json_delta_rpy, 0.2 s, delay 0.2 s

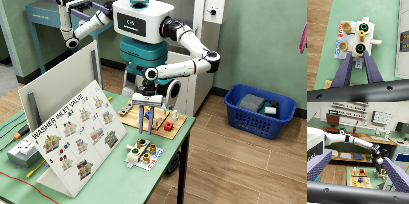R 306 -82 429, -3 99 -12, 100 3 3, 128. L 550 418 78, 40 21 -89, 46 -89 0, 28. Base. Camera 1347 1070 992, -64 -49 -59, -61 79 0

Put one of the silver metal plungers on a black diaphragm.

{"left": {"position": {"x": -39.4, "y": -9.1, "z": 2.3}, "rotation": {"roll": 0.8, "pitch": -1.0, "yaw": -2.0}}}
